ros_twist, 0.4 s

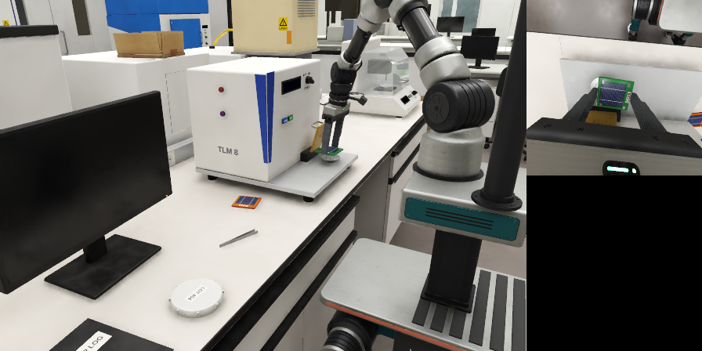R 451 -326 116, 14 -2 -99, 6 100 -1, 79. Camera -70 996 574, 49 -79 -37, -86 -52 -2

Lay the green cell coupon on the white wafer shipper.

twist: {linear: {x: -0.007, y: 0.231, z: 0.008}, angular: {x: -0.01, y: -0.01, z: -0.30}}
gripper: {position: 0.071}
